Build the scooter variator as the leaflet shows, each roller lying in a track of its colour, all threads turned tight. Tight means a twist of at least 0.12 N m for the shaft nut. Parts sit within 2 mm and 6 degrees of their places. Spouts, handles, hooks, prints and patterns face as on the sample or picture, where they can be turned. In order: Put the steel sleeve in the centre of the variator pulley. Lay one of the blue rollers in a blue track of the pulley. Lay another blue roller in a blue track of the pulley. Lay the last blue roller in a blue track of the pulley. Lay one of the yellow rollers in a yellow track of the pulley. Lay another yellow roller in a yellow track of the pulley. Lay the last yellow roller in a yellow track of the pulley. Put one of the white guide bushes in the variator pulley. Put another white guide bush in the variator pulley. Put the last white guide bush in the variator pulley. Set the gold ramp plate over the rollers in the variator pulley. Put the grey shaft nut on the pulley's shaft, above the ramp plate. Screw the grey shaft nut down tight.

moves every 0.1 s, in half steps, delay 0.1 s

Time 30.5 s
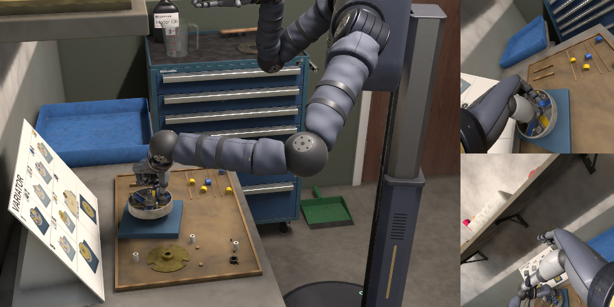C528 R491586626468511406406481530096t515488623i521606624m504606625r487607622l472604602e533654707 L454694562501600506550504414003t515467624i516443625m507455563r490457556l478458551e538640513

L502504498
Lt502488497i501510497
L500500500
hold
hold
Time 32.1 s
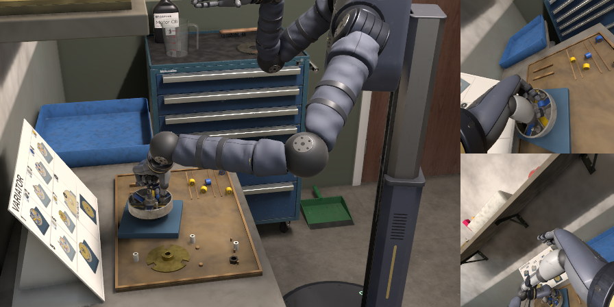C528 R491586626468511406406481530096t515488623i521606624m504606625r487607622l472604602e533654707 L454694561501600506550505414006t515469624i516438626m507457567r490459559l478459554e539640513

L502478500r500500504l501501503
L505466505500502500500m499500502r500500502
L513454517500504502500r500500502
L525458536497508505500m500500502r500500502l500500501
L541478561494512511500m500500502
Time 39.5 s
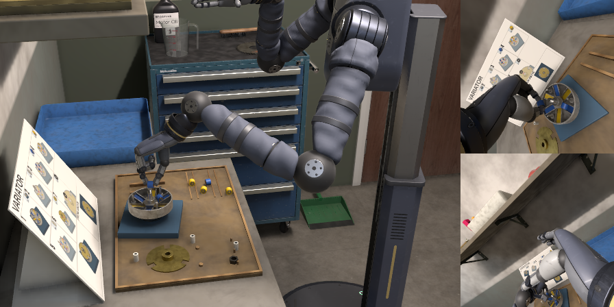C528 R491586626468511406406481530096t515488623i521606624m504606625r487607622l472604602e533654707 L450681554493598479600505493002t515465624i516441625m506455563r490457556l478458551e546658527

L496532491
L500524498
L500514502
L500506502
hold
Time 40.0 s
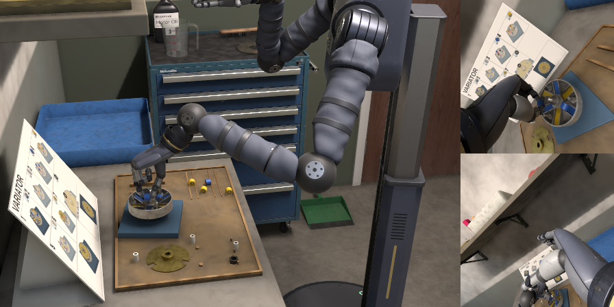C528 R491586626468511406406481530096t515488623i521606624m504606625r487607622l472604602e533654707 L449687552494598479600505498002t515465624i516441625m506455563r490457556l478458551e547660528

hold
hold
L502500500500498500500
hold
hold
L500498500
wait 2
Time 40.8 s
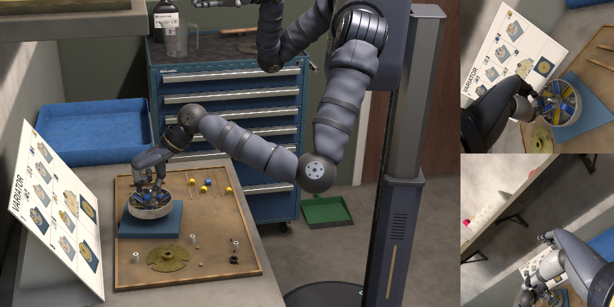C528 R491586626468511406406481530096t515488623i521606624m504606625r487607622l472604602e533654707 L449687552495598479600505499002t515465624i516441625m506455563r490457556l478458551e547660529

L500500500
L502504498
L502508498
L502512498
L502512500500502500500
L502512500
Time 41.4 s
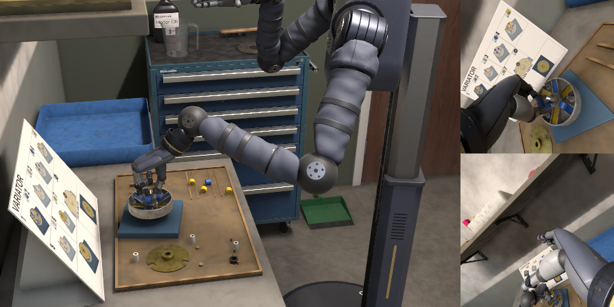C528 R491586626468511406406481530096t515488623i521606624m504606625r487607622l472604602e533654707 L449689552494598479600505499002t515465624i516441625m506455563r490457556l478458551e548660529

L500510500
L500510500
L500510500
L500510500
L500508500
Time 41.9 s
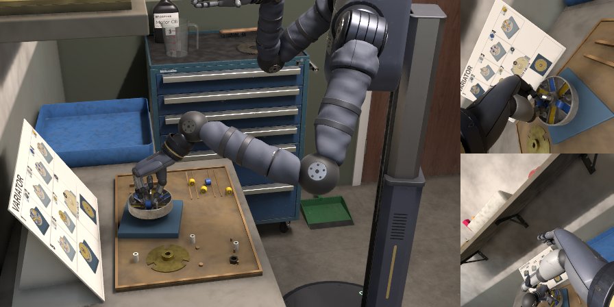C528 R491586626468511406406481530096t515488623i521606624m504606625r487607622l472604602e533654707 L449692552494598479600505498002t515465624i516441625m506455563r490457556l478458551e549661529

L500504502
L498502502
L496500499
L496500499
L498502500
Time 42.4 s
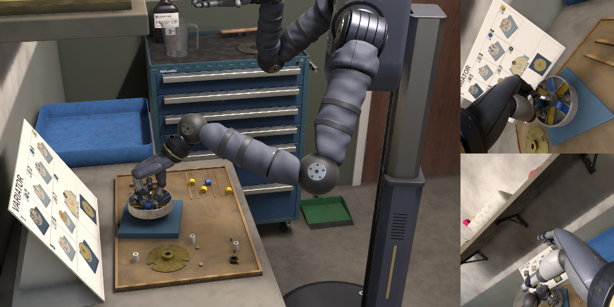C528 R491586626468511406406481530096t515488623i521606624m504606625r487607622l472604602e533654707 L449693552495598479600505498002t515465624i516441625m506455563r490457556l478458551e549661529

L500504500
L502504500
hold
hold
L500500500
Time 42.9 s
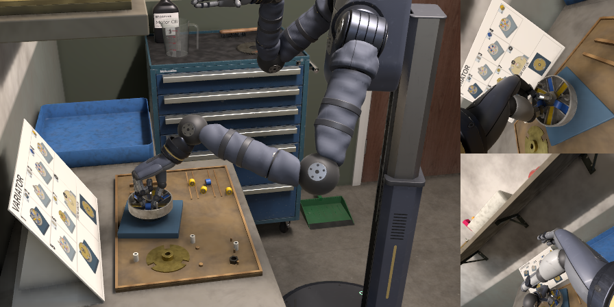C528 R491586626468511406406481530096t515488623i521606624m504606625r487607622l472604602e533654707 L449694552494598479600505498002t515465624i516441625m506455563r490457556l478458551e549661529

hold
Lt501494498i500505498
Lt500501500i500501500
Lt500502500i500499500
Lt500502500i500498500
hold
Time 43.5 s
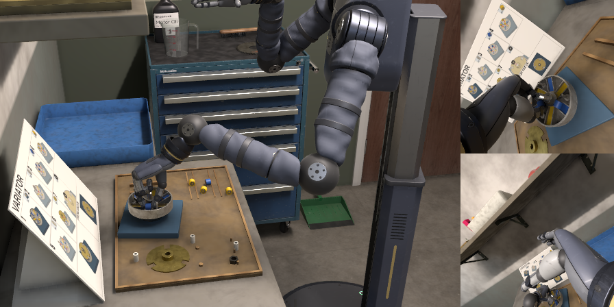C528 R491586626468511406406481530096t515488623i521606624m504606625r487607622l472604602e533654707 L449694552494598479600505498005t515467624i516439625m506455563r490457556l478458551e549661529

hold
L500498500
L500496500t500501500m500501505r500502504l500502504
L500486500m500501504r500501503l500501503
L500472498m500501507r500502506l501502506
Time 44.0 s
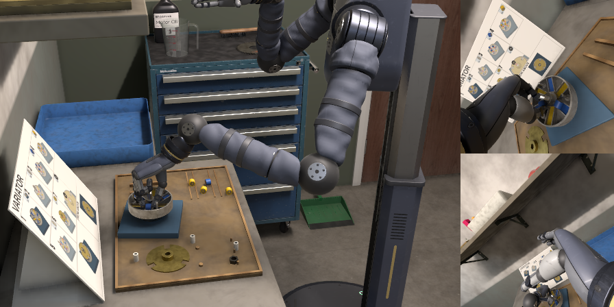C528 R491586626468511406406481530096t515488623i521606624m504606625r487607622l472604602e533654707 L449693552494598479600505498006t515468624i516438625m506456565r490458558l478459553e549661529

L504456503r500501504l501500503
L508438512498498500500m500499504r500500504l500500503
L520444533494492499500m500500502r500500502l500500502
L540468563492488500500m500500502r500500502
L554496586490486500500m500500502r500500502
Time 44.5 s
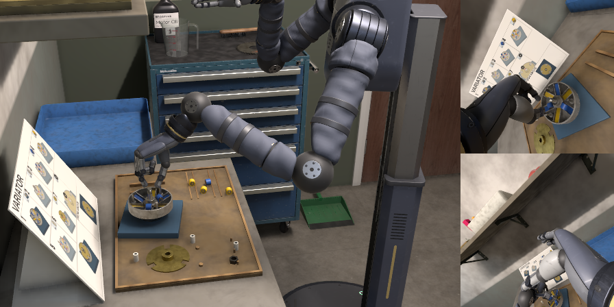C528 R491586626468511406406481530096t515488623i521606624m504606625r487607622l472604602e533654707 L452681556495597476600505502006t515468624i516438625m507456571r490459564l478460558e545660530

L561516594488484498500m500500502r500500502l501500501
L558526595486482497500r500501501
L557530593486482497500r500501501
L557530593486482497500l500501501
L559530594487482495500e496522579
